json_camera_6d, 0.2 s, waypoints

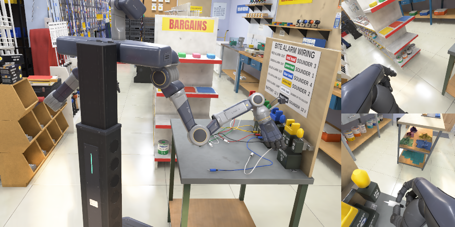R 490 152 1251, 44 75 49, 6 52 -85, 0, tips 20 36 106, 21 57 109, 6 45 62, -10 43 56, -22 42 51. L -351 -128 1758, 20 95 26, -28 31 -91, 72, tips 15 12 123, 15 -106 124, 6 -44 74, -10 -40 66, -21 -39 59. Base. Camera 661, 5 -94 -33
{"right": {"position": [0.490, 0.152, 1.251], "rotation": [0.896, -0.406, -0.180, 0.064, 0.518, -0.853], "gripper": 0.000, "thumb": [0.020, 0.036, 0.106], "index": [0.021, 0.057, 0.109], "middle": [0.006, 0.045, 0.062], "ring": [-0.010, 0.043, 0.056], "little": [-0.022, 0.042, 0.051]}, "left": {"position": [-0.351, -0.128, 1.758], "rotation": [0.938, -0.113, -0.328, -0.281, 0.306, -0.909], "gripper": 0.072, "thumb": [0.015, 0.012, 0.123], "index": [0.015, -0.106, 0.124], "middle": [0.006, -0.044, 0.074], "ring": [-0.010, -0.040, 0.066], "little": [-0.021, -0.039, 0.059]}, "base": [0.000, 0.000, 0.000]}

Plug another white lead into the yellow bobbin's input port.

{"right": {"position": [0.498, 0.159, 1.248], "rotation": [0.893, -0.408, -0.190, 0.057, 0.520, -0.852], "gripper": 0.000, "thumb": [0.021, 0.052, 0.096], "index": [0.022, 0.041, 0.098], "middle": [0.006, 0.045, 0.062], "ring": [-0.010, 0.043, 0.056], "little": [-0.022, 0.042, 0.051]}, "left": {"position": [-0.351, -0.128, 1.758], "rotation": [0.938, -0.114, -0.328, -0.281, 0.305, -0.910], "gripper": 0.072, "thumb": [0.015, 0.012, 0.123], "index": [0.016, -0.106, 0.124], "middle": [0.006, -0.044, 0.074], "ring": [-0.010, -0.040, 0.066], "little": [-0.022, -0.038, 0.060]}, "base": [0.000, 0.000, 0.000]}
